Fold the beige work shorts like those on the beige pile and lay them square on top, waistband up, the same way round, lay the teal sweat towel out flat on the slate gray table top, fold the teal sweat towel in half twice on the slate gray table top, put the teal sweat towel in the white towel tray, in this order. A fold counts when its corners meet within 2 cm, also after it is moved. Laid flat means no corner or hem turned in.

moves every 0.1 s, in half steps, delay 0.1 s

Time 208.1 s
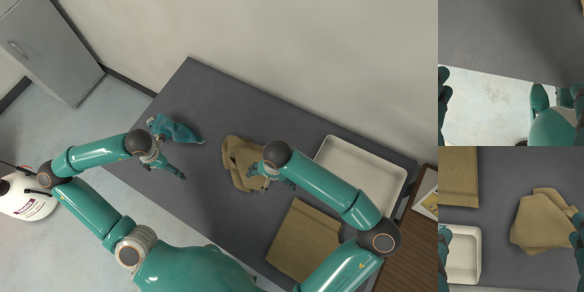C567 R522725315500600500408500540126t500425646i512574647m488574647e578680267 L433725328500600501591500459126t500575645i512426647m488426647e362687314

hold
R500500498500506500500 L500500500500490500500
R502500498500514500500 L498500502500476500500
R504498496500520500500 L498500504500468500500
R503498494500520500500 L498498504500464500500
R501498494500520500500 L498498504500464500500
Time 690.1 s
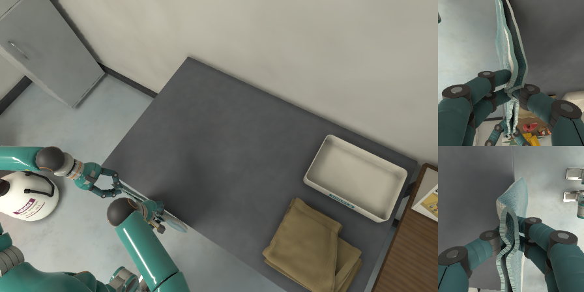C567 R429728289507599512446514417000t500491646i512504647m488504647e468670220 L393726312546587485553486583000t500507646i512493648m488495647e290680321

hold
hold
hold
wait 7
R502508504 L500506502
R503514506 L503514506
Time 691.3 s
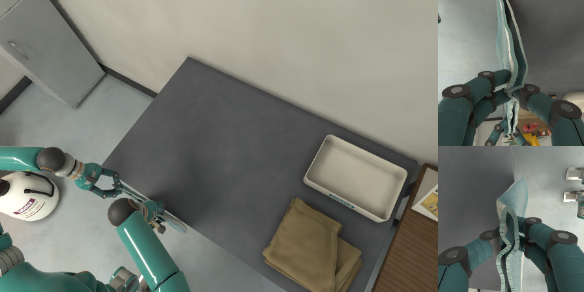C567 R429729289507599512446514417000t500491646i512504647m488504647e468670220 L393726312546587485554486583000t500507646i512493648m488495647e290680321

R505520507 L505522507
R505524509 L505524509
R507526511 L507526511
R507528511 L507528511
R510528513e499506508 L508530513
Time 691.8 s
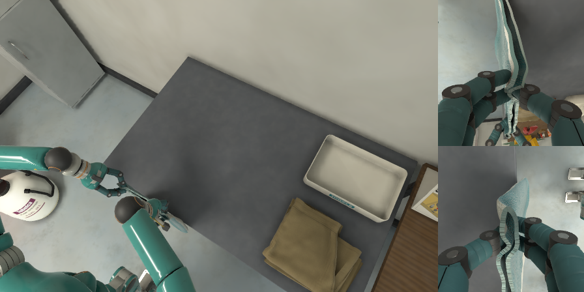C567 R431735291507599512446514417000t500491646i512504647m488504647e469673222 L394732315546587485554486583000t500507646i512493648m488495647e292682322

R510530513 L508528515
R510526515 L510528515
R510526515 L510526515
R510524517 L510524517
R512522519 L512522519
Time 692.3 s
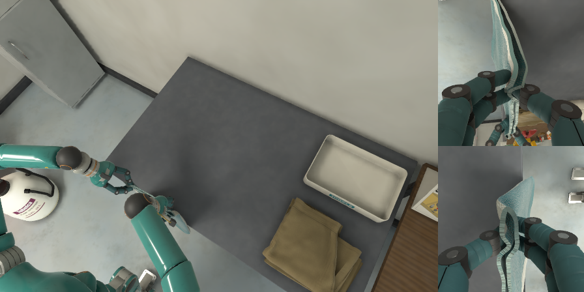C567 R434743296507599512446513417000t500491646i512504647m488504647e469677226 L397741319546587485554486583000t500507646i512493648m488495647e295686325

R517522522 L515522522
R517524526 L515522526
R517522528 L517522528e523504505
R519520528 L518520530
R519520528 L520518530
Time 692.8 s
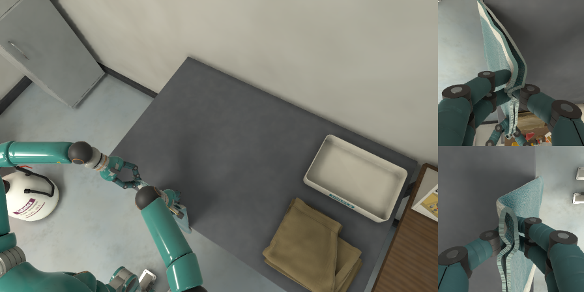C567 R438749303507599511446513417000t500491646i512504647m488504647e469682231 L402747326546587485554486583000t500507646i512493647m488495647e300688326

R520516530 L518518530
R520514530e492508517 L517514528
R517512526502500498500 L517512528
R515508524 L515510524
R517508524502500498500 L515508524502500500500
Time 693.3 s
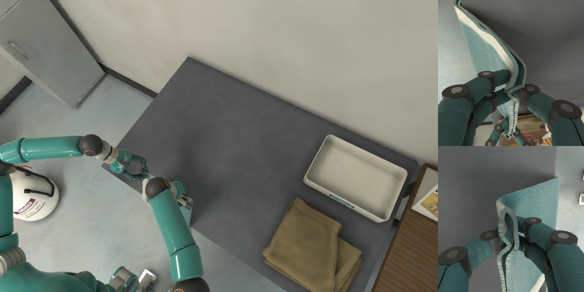C567 R443753310508599512446514417000t500491646i512504647m488504647e467684234 L406750334546587485554486583000t500507646i512493647m488495647e305691328

R515508524504500498500 L515506524504500498500
R515508522 L515506522
R515506522 L513506523504498498500
R517504522504500498500 L513506523
R514504520 L513506523502500500500
